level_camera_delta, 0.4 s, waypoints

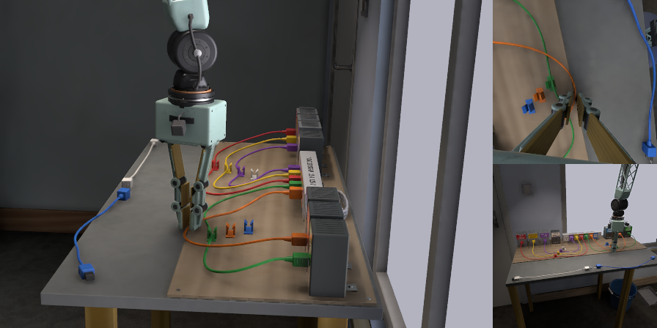R -101 500 1382, -1 100 0, -93 0 38, 12. Base. Camera 1330, 1 27 96, 100 -3 0

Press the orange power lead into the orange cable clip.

R500500500500500500488 B500500500
